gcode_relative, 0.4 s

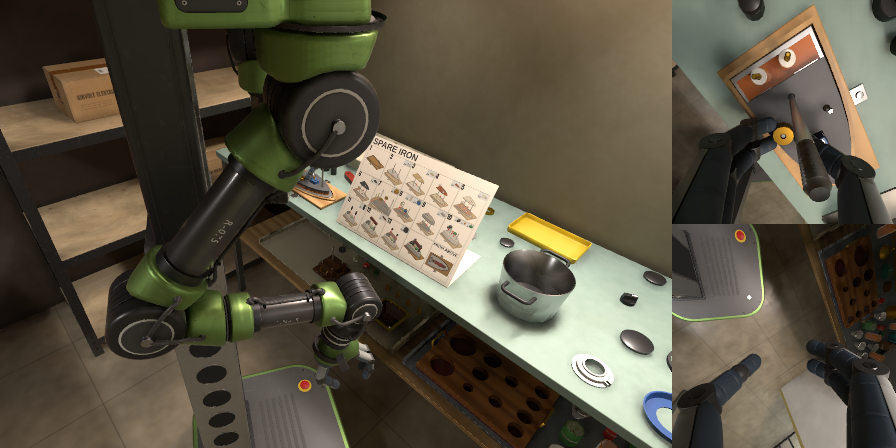R 161 -216 2, 31 1 -95, 95 4 31, 49, tips 0 -34 146, 12 32 147, -12 32 147. L 248 560 55, -1 0 -100, 98 -18 -1, 18, tips 0 20 145, 12 -17 147, -12 -14 147. Base. Camera -56 -688 775, 27 76 -59, 95 -30 4

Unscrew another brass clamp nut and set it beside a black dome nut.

T1 G91 G1 X0.0 Y0.0 Z0.0 A0.0 B0.0 C0.0 S49.5
T2 G91 G1 X-0.1 Y0.3 Z-0.2 A0.1 B-0.1 C5.2 S0.0
T2 M100 (thumb) 0.0 -3.4 -1.6
T2 M100 (index) 0.0 1.8 -1.5
T2 M100 (middle) 0.0 1.6 -1.4
